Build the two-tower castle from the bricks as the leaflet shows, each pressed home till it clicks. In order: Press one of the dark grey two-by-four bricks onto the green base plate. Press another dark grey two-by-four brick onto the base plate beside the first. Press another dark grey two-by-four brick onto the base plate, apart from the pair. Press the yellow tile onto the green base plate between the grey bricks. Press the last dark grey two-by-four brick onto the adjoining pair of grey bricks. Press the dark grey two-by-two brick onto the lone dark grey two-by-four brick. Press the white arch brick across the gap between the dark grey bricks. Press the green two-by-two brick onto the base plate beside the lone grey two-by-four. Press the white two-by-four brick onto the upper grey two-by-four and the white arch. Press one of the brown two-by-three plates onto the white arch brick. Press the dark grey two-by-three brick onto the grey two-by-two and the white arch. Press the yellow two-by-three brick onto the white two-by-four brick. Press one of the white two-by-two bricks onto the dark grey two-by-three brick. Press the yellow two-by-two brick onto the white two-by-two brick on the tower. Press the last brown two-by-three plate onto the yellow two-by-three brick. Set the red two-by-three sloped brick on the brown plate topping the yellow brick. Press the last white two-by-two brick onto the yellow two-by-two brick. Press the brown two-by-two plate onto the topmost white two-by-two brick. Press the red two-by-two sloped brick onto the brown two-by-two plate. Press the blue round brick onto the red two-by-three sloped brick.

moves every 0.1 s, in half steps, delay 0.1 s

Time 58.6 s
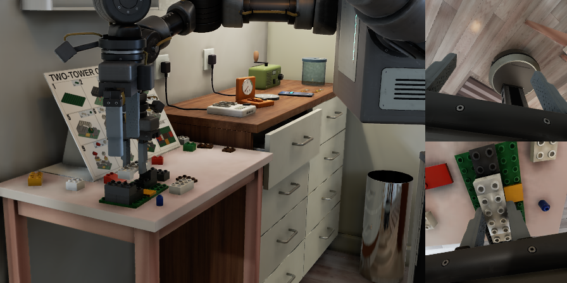C513 R453589566500600500592500461031e491495608 L463546461500600500508500600110e503460418

R502520499
R502518499
R500510500
hold
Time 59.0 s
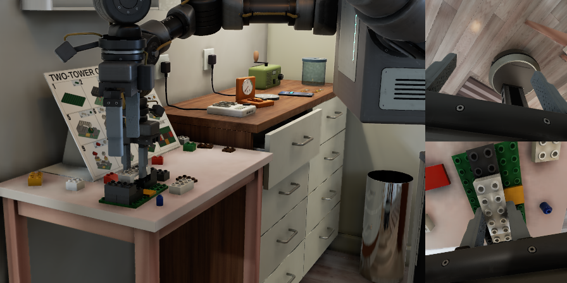C513 R453592566500600500592500461031e491497607 L463546461500600500508500600110e503460418

hold
hold
R500512500
R500522500
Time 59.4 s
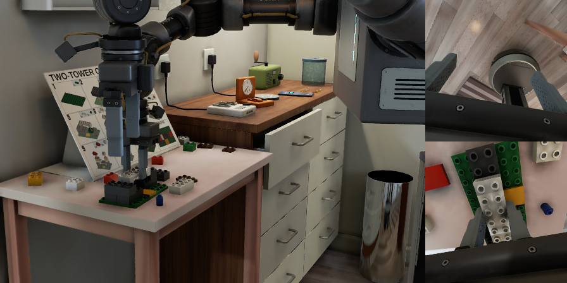C513 R453593566500600500592500461031e491498607 L463546461500600500508500600110e503460418

R500524500
R500518500
R502522499
R500524500
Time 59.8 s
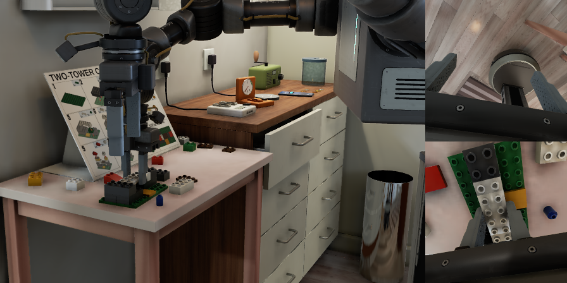C513 R453596566500600500592500461031e491500606 L463546461500600500508500600110e503460418

hold
R501524502
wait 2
R503512501
R503502501500500500510
